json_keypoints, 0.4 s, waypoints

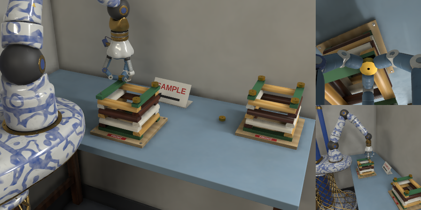R 438 14 945, -1 1 -100, 76 -65 -1, 18, tips 0 -17 132, 15 8 132, -15 8 132. Base. Camera -430 -826 1463, 70 55 -46, 61 -79 0
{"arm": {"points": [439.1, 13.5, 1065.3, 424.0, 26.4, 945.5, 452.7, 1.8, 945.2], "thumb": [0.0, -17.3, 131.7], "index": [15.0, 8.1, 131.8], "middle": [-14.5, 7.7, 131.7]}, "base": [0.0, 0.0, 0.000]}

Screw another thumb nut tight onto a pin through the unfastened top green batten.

{"arm": {"points": [439.3, 15.2, 1066.1, 435.1, 25.8, 946.1, 442.3, 4.1, 946.1], "thumb": [0.0, -8.5, 126.2], "index": [2.0, 1.0, 122.7], "middle": [-2.4, 1.1, 123.2]}, "base": [0.1, -0.1, 0.000]}
